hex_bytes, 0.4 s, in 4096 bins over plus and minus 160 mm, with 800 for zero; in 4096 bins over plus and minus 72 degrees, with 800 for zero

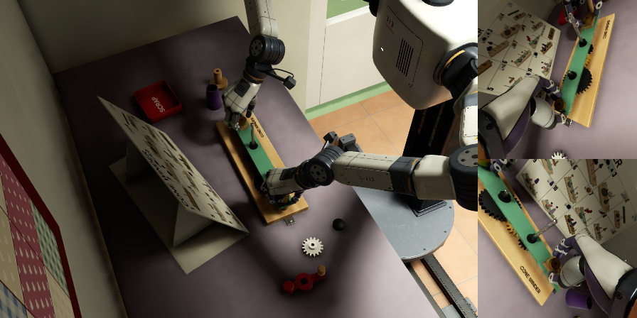R -62 1171 1027, -6 99 13, -72 5 -69, 35, tips 15 22 124, 24 72 125, 7 72 125, -10 40 66, -22 39 60. L 44 1181 772, 1 100 0, 93 -1 -37, 35, tips 15 -22 124, 23 -72 126, 7 -72 125, -10 -40 66, -21 -39 59. Base. Camera 1252, -5 80 60, 100 6 0

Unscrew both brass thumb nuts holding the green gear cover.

7F57FD7FC865820A97A398008008008008008008008008008008008008008008007F77F07F58057FDAACA26800800800800800800800800800800800800800800800800800800
